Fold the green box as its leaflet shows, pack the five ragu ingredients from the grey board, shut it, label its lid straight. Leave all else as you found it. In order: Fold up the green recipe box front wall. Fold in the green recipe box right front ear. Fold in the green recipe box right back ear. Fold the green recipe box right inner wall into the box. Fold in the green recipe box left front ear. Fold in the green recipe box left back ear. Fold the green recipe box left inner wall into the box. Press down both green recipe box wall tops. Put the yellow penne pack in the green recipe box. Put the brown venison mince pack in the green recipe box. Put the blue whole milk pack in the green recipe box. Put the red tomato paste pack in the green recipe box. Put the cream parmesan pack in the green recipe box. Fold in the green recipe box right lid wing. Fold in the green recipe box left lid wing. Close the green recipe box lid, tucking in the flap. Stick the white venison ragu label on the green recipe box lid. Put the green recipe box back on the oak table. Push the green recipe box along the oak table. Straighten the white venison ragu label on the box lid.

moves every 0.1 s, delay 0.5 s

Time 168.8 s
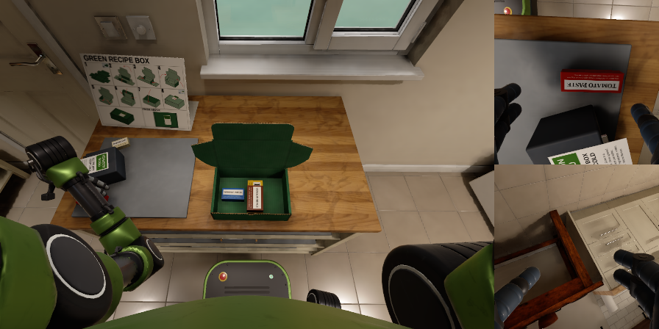C561 R562726194536555424592464517079t500451645i512548646m488547647e562630177 L361672321501600500400501502119t500569646i512433647m488433646e430656264 E500560

L502511501i500501500m500502500
L503523501t500499500m500501500
L503533501
L502535501t500499500
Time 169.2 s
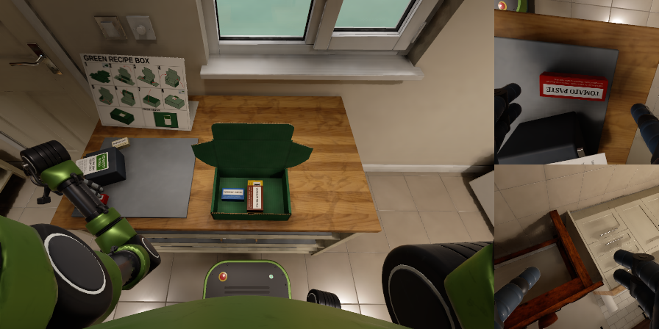C561 R562726194536555424592464517079t500451645i512548646m488547647e561630177 L357675320500600500400500499119t500569646i512433647m488433646e429655264 E500560

L502531500
L502524499
L501514499
hold
hold
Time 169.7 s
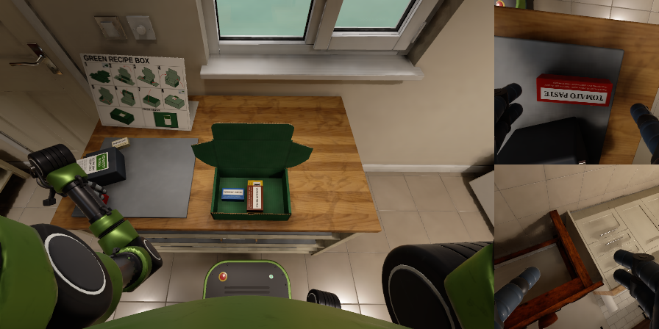C561 R562726194536555424592464517079t500451645i512548646m488547647e561630177 L358682320500600500400500499116t500568646i512434647m488434646e432656262 E500560

hold
hold
Lt500495500i500505500m500506500
hold
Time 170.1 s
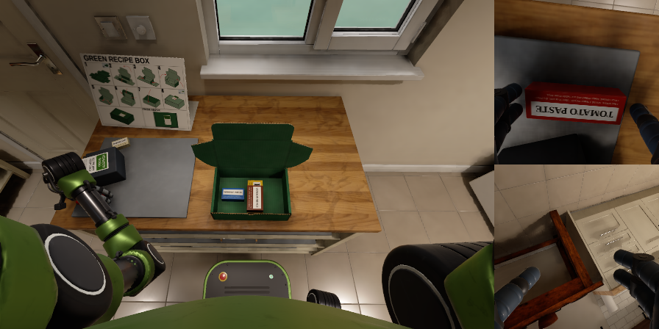C561 R562726194536555424592464517079t500451645i512548646m488547647e561630177 L358690320500600500400500499116t500567646i512434647m488434646e433657260 E500560

Li500505500m500506500
Lt500496500i500505500m500506500
Lt500496500i500505500m500506500
Lt500496500i500505500m500506500
Lt500496500i500505500m500500501
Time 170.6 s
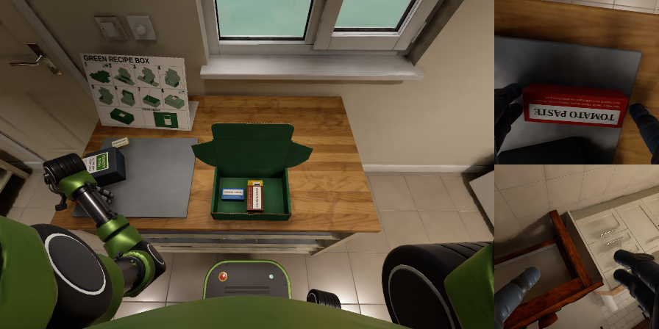C561 R562726194536555424592464517079t500451645i512548646m488547647e561630177 L358690320500600500400500499108t500564646i512438647m488438646e433657260 E500560

Lt500501500i500505500
Lt500497500i500502500m500504500
Lt500490501i500507501m500510500
Lt500483501i500511501m500514500
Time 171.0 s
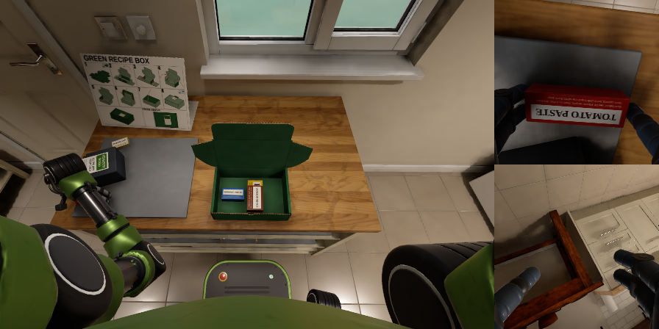C561 R562726194536555424592464517079t500451645i512548646m488547647e561630177 L358690320500600500400500499099t500559646i512444646m488443647e433657260 E500560

Lt500482501i500513501m500514501
Lt500482501i500514501m500515501
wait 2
Lm500515500
L500494500
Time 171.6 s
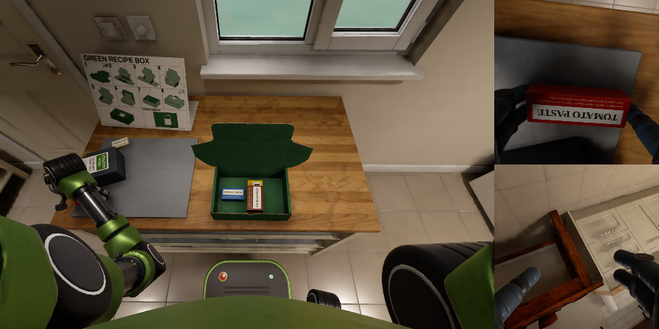C561 R562726194536555424592464517079t500451645i512548646m488547647e561630177 L358690320500600500400500499095t500557646i512445647m488446647e433657260 E500560

L500484500
L503471500
L509460499499500499500
L525459495498500498500
L546466489495501496500
L567476486494503495500
L579484488493506495500
L585489495495511496500
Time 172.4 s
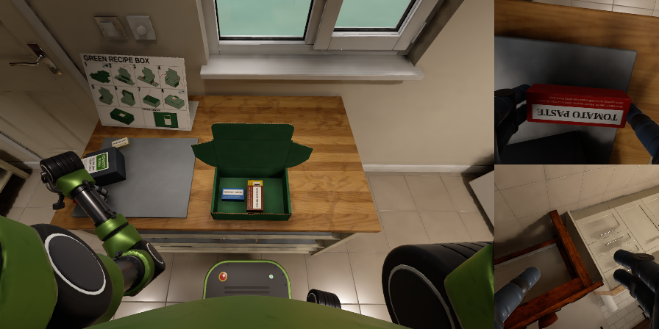C561 R562726194536555424592464517079t500451645i512548646m488547647e561630177 L359685320500600500400500499095t500557645i512445647m488446647e432657261 E500560

L586491505496518497500
L586492513499524499500
L586493518500529500500
L586493519502532501500
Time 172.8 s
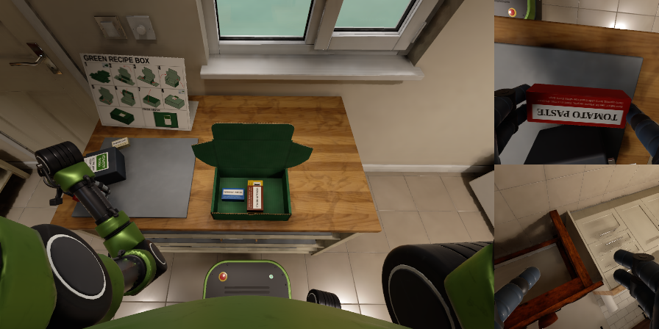C561 R562726194536555424592464517079t500451645i512548646m488547647e562630177 L373674317503600495400503501095t500557645i512445647m488446647e438658259 E500560

L587493518504534501500
L587493515505536501500
L588493510506537500500
L588493505506538500500
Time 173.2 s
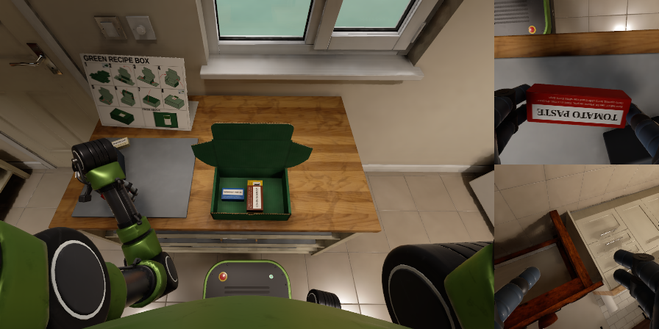C561 R562726194536555424592464517079t500451645i512548646m488547647e561630177 L403671320503600491403505524095t500557645i512445647m488446647e445659252 E500560

L588493500507538500500
L588493495507537499500
L587493490506537499500
L587493486506536498500
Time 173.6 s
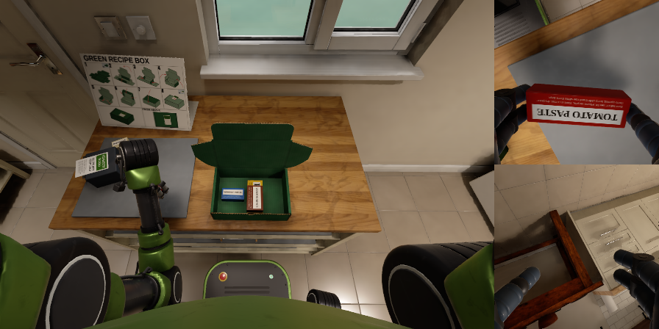C561 R562726194536555424592464517079t500451645i512548646m488547647e561630177 L427669325498600494416501554095t500557645i512445647m488446647e448659245 E500560

L586494483505535498500
L586495481504533497500
L586497480502531497500
L586499484500527497500
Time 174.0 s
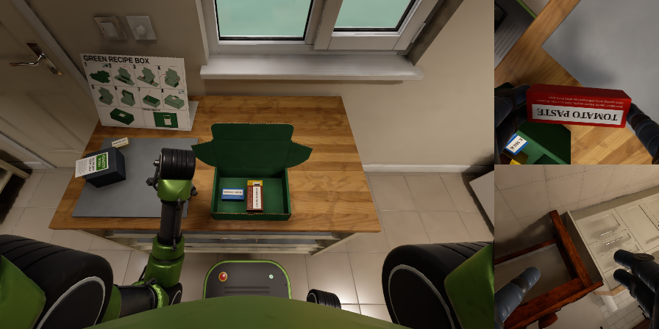C561 R562726194536555424592464517079t500451645i512548646m488547647e561630177 L455667326496600503445496583095t500557645i512445647m488446647e446659240 E500560

L586502493498521498500
L586504505495513499500
L586506517493506501500
L575517521493502502500
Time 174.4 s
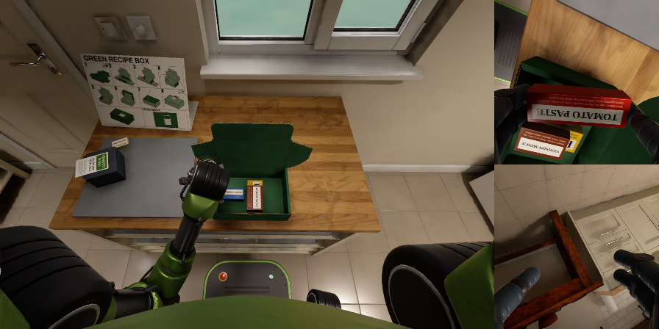C560 R562726194536555424592464517079t500451645i512548646m488547647e561630177 L482665321499600509479491597095t500557645i512445647m488446647e445659242 E500560

L557534519494500502500
L535547512
L517552505
L505548501
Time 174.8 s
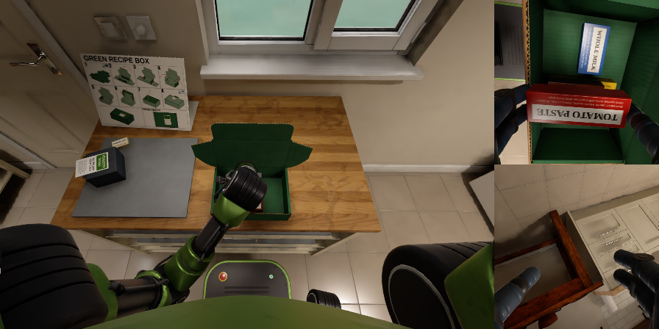C560 R562726194536555424592464517079t500451645i512548646m488547647e561630177 L509665319502600507501493600095t500557646i512445647m488446647e457659253 E500560

L500541500
L499533499
L499526499
L499518499
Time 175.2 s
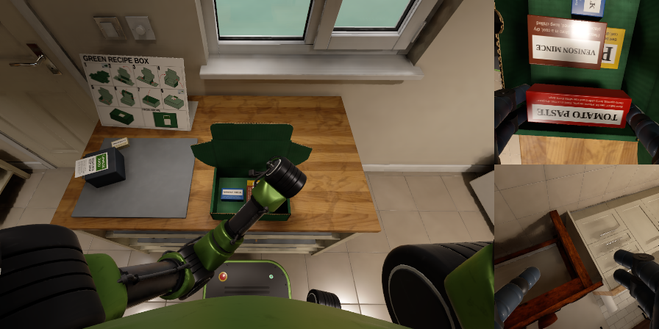C561 R562726193536555424592464517079t500451645i512548646m488547647e560630177 L526676324499600500501500600095t500557645i512445647m488446647e465657258 E500560

hold
L499504500
hold
hold
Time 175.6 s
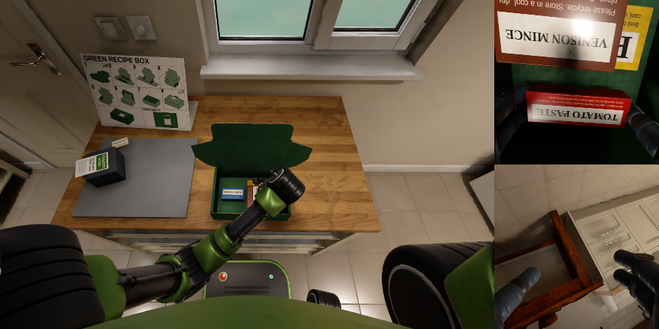C561 R562726194536555424592464517079t500451645i512548646m488547647e561630177 L527688325499600500501500600095t500557645i512445647m488446647e462658256 E500560

hold
Lt500491501i500507501m500507501
Lt500501500i500500501m500500501
Lt500502500i500499500m500499500
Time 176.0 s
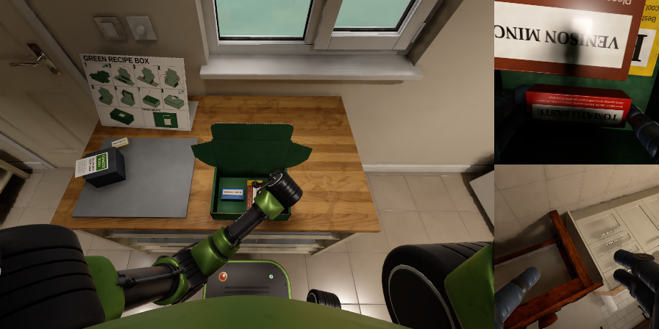C561 R562726194536555424592464517079t500451645i512548646m488547647e561630177 L527692324500600500501500600095t500557645i512445647m488446647e461658256 E500560

Lt500503500i500498500m500498500
Lt500503500i500497500m500497500
Lt500506500i500494500m500493500
Lt500504500
Lt500502500
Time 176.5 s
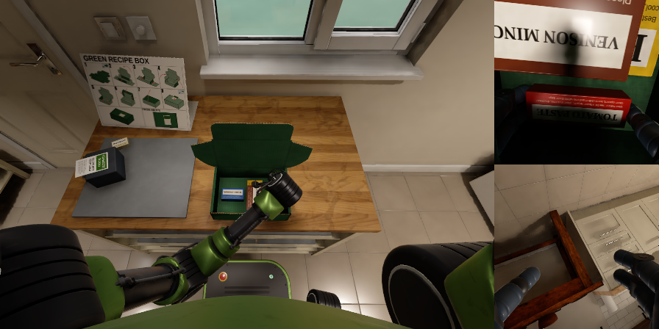C561 R562726194536555424592464517079t500451645i512548646m488547647e561630177 L527692324500600500501500600097t500558645i512444647m488444647e461658256 E500560

hold
hold
hold
hold
L500493500
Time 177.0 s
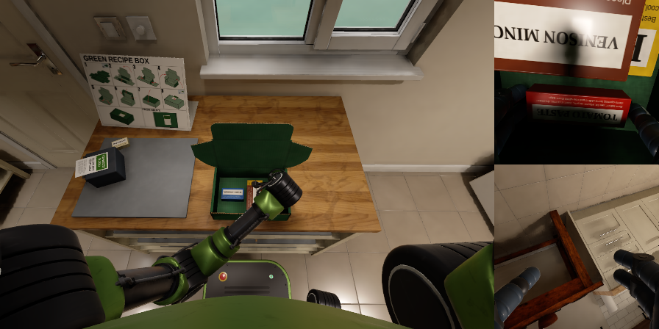C561 R562726194536555424592464517079t500451645i512548646m488547647e561630177 L527692324500600500501500600110t500564645i512438647m488437647e461658256 E500560

L500481500
L500463501
L500446501
L489439502500499500500
L469441503499496500500
L445452503499494500500
L428466501499492500500
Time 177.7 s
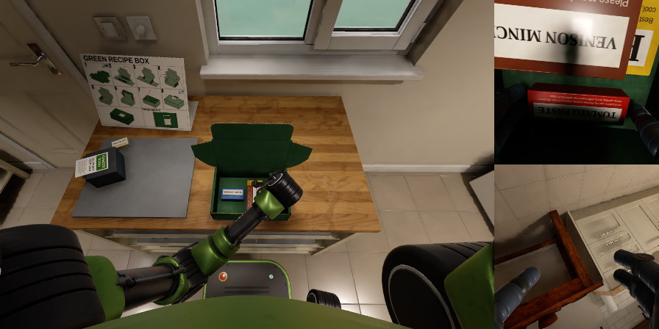C561 R562726194536555424592464517079t500451645i512548646m488547647e561630177 L527687325500600500501500600110t500564645i512438647m488437647e462657256 E500560

L417478497499491500500
L413485493500490501500
L412489490500488501500
L412490489500485501500
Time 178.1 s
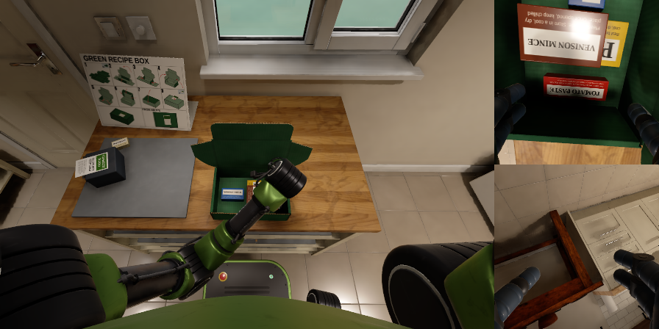C561 R562726194536555424592464517079t500451645i512548646m488548647e561630177 L522671325500600500499500600110t500564645i512438647m488437647e464657259 E500560

L413492494501480500500
L414494504501474499500
L416499517502468499500
L420503530503464498500
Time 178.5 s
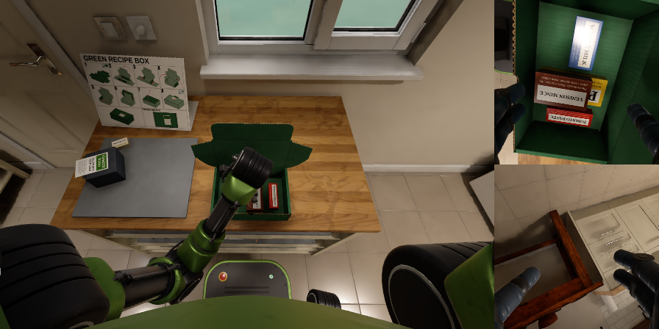C561 R562726194536555424592464517079t500451645i512548646m488547647e561630177 L494662324501600500488500599110t500564645i512438647m488437647e454659253 E500560

L424507541504463498500
L427509548504463499500
L428510551504463499500
L428511552503464500500
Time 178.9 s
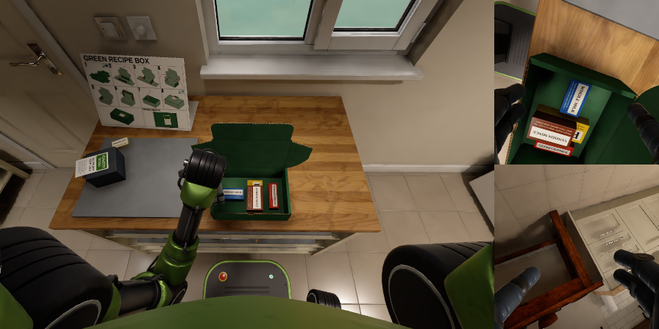C560 R562726194536555424592464517079t500451645i512548646m488547647e561630177 L470660324503600501467500595110t500564645i512438647m488437647e448659246 E500560

L427511551502464500500
L426510550501464500500
L427509551499464500500
L428507553497464501500
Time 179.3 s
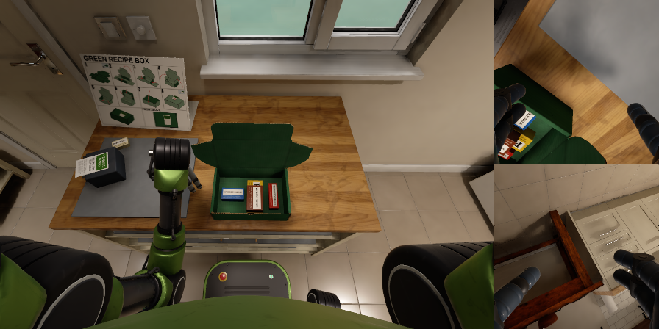C561 R562726194536555424592464517079t500451645i512548646m488547647e561630177 L446662336504600505433499574110t500564645i512438647m488437647e448659254 E500560

L430505555495464501500
L430501556493463501500
L429499554494464501500
L426498549495466502500
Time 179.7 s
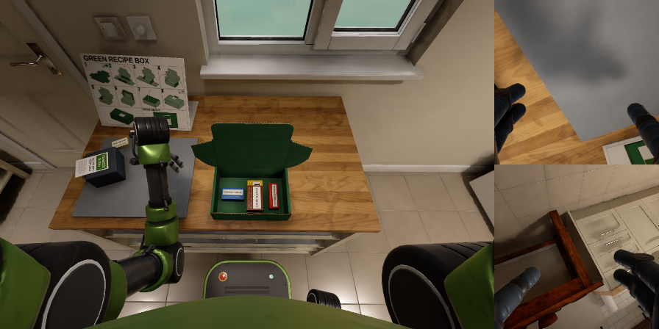C561 R562726194536555424592464517079t500451645i512548646m488547647e561630177 L420666354503600508408500538110t500564645i512438647m488437647e444656270 E500560

L424502540497469502500
L423507530499472502500
L431515520501476501500
L445523511502482501500
